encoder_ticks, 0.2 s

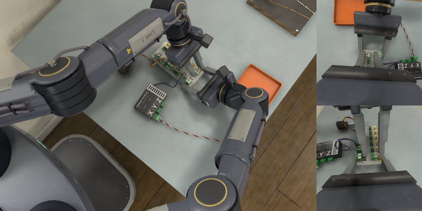R joints 22 80 28 47 4 66 71, 629 -105 18, -4 80 -60, 100 5 0, 70. L joints -35 92 -69 45 -92 -74 -99, 640 -96 62, 3 -53 -85, -100 -5 0, 25. Torso joints 540. Camera 339 -221 863, 17 16 -97, 69 -72 0
2302,2958,2362,2578,2098,2801,2855,70,1644,3091,1268,2561,1001,1205,926,25,540

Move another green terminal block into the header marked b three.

2303,2965,2360,2574,2096,2798,2853,60,1583,3088,1232,2595,954,1198,971,25,539
